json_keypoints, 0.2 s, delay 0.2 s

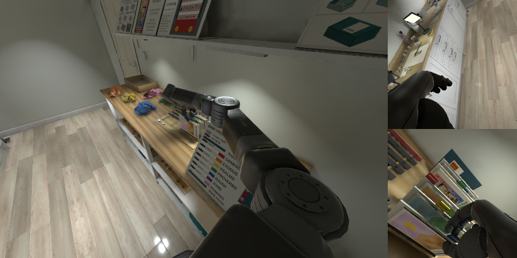R 561 -499 166, -17 -2 -98, 4 -100 2, 14, tips 15 33 124, 24 62 126, 6 62 125, -10 40 66, -22 39 60. L 278 381 343, 0 0 -100, -87 -50 0, 96, tips 15 12 123, 21 -106 124, 4 -106 125, -13 -107 122, -28 -104 102. Base. Head -43 39. Camera 55 -58 620, 57 -54 -62, -68 -73 0
{"right": {"points": [581.6, -496.3, 284.1, 560.3, -482.3, 165.7, 561.7, -516.1, 166.3], "thumb": [15.1, 32.7, 124.2], "index": [23.6, 61.5, 125.6], "middle": [6.3, 61.6, 125.2], "ring": [-9.9, 40.3, 66.2], "little": [-21.6, 39.2, 59.9]}, "left": {"points": [277.8, 381.3, 462.8, 227.7, 352.3, 342.7, 328.1, 410.4, 342.9], "thumb": [15.1, 12.0, 123.1], "index": [21.1, -105.7, 124.2], "middle": [4.0, -106.2, 125.3], "ring": [-12.5, -106.9, 121.5], "little": [-28.1, -104.4, 102.2]}, "base": [0.0, 0.0, 0.000], "head": [-0.753, 0.673]}

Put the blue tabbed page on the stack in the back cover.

{"right": {"points": [582.3, -496.2, 267.2, 561.2, -482.3, 148.7, 562.5, -516.1, 149.3], "thumb": [15.3, 32.6, 124.2], "index": [24.1, 61.7, 125.7], "middle": [6.3, 61.2, 125.7], "little": [-21.5, 39.2, 60.0]}, "left": {"points": [277.6, 381.3, 462.8, 227.6, 352.4, 342.6, 328.0, 410.5, 342.9]}, "base": [0.2, 0.0, 0.000], "head": [-0.751, 0.672]}
